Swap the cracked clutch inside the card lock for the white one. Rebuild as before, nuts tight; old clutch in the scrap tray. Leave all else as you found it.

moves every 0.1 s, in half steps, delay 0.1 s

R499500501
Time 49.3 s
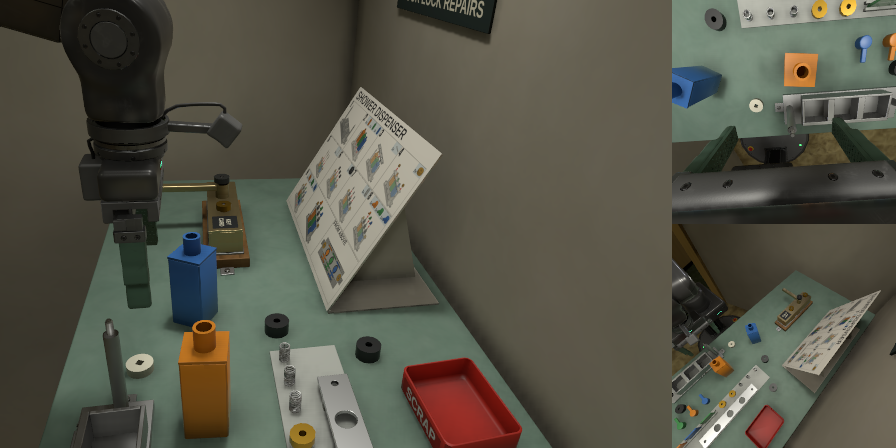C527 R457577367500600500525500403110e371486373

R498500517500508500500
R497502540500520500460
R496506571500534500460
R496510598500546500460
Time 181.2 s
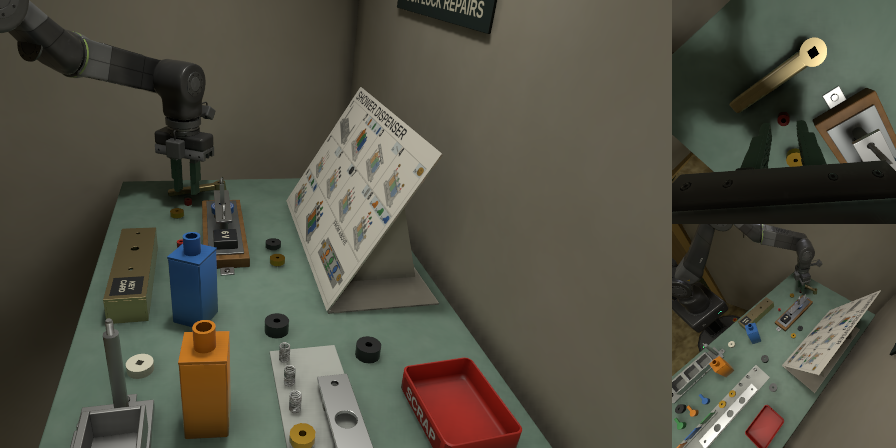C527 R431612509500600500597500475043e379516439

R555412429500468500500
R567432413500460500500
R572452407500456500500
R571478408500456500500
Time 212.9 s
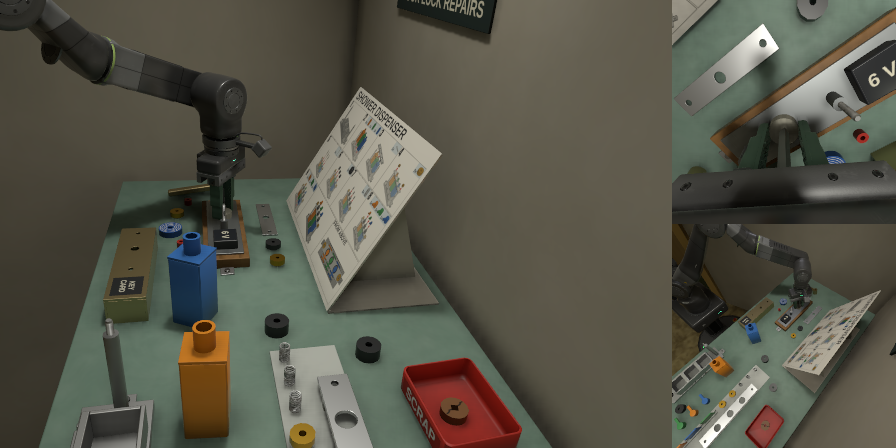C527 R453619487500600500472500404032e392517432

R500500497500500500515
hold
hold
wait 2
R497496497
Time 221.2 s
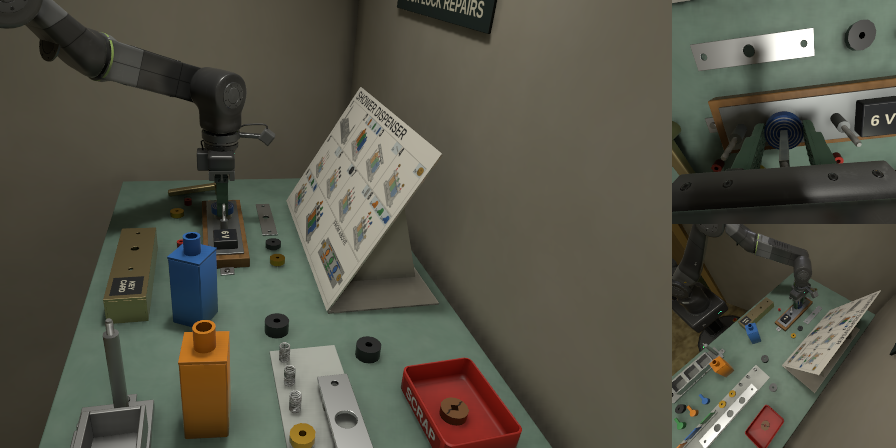C527 R453616487500600500520500402042e391516431

R500496497
hold
hold
hold
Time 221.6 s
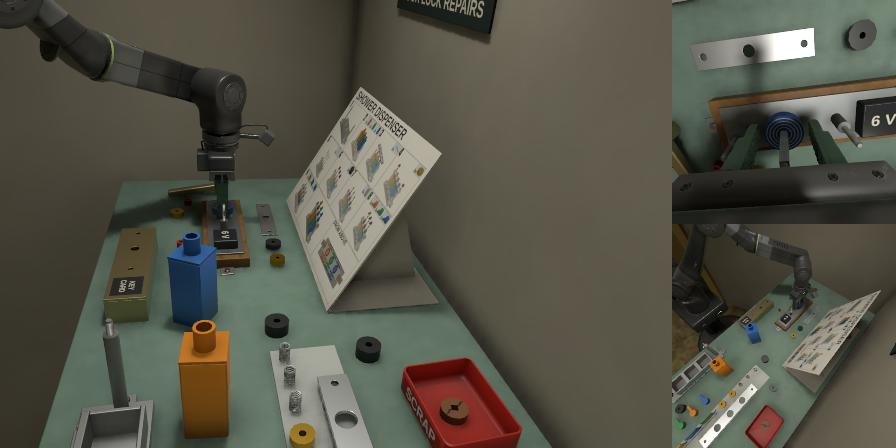C527 R453616487500600500520500402056e391516431

R499478499
R499454499
R499426499
R501412499500494500500
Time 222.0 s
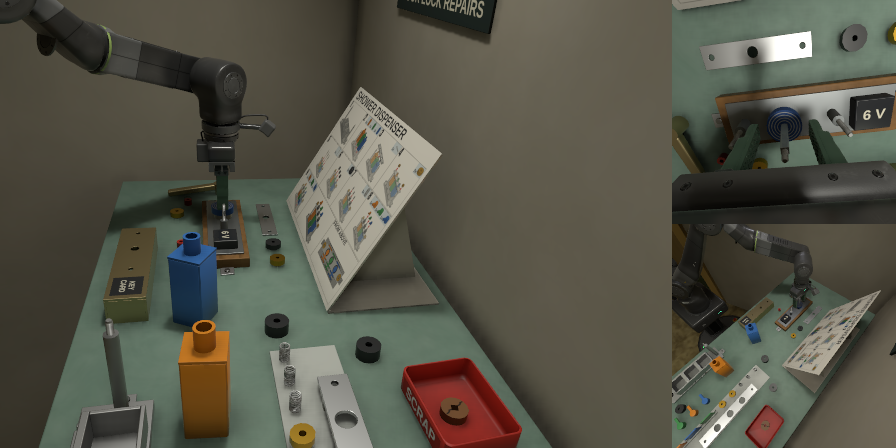C527 R453610487500600500520500402056e391514430

R513416501500470500500
R526438501500444500487
R537476506500422500500
R542508508500410500500
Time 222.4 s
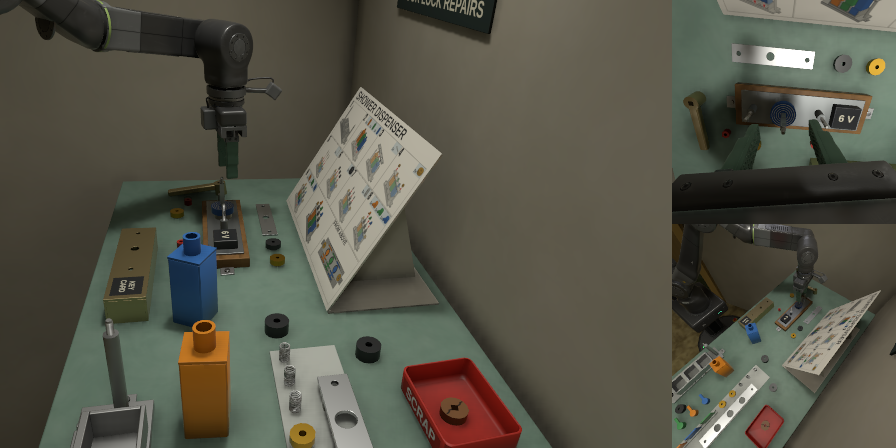C527 R458595488500600500554500416053e391513428

R543534509500404500500
R543544509500404500500
R544552507500404500500
R543554509501404499500
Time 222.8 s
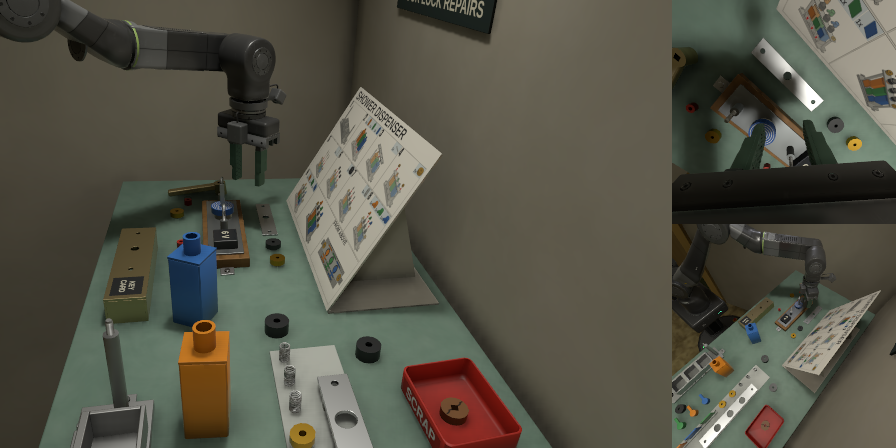C527 R467603490500600500593500462043e397520432

R539552508501412499500
R533546505500426500500
R520528502500454500500
hold
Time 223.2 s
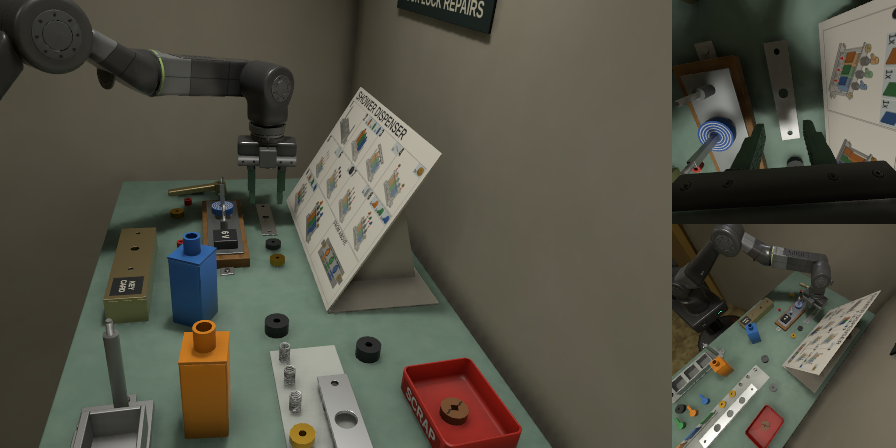C527 R475614492500600500597501522043e405531437

hold
hold
R499518499
R499536499
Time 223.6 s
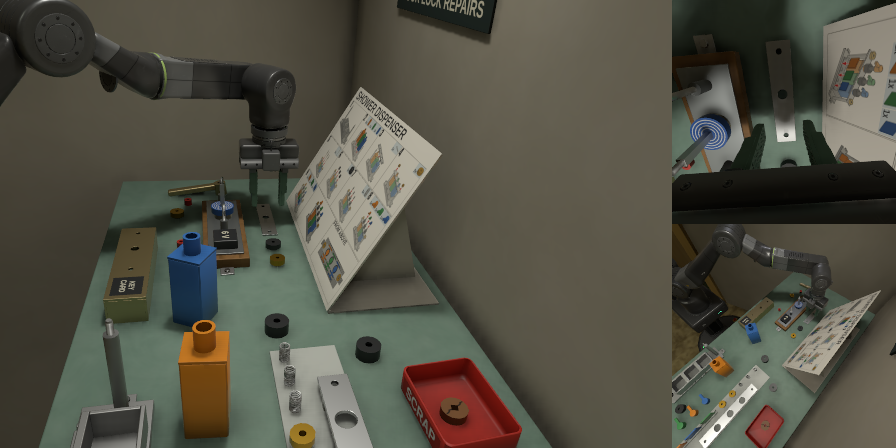C527 R475614492500600500597500523043e404531437

R499544499
R499538499
R499532499
R499522499500500500460
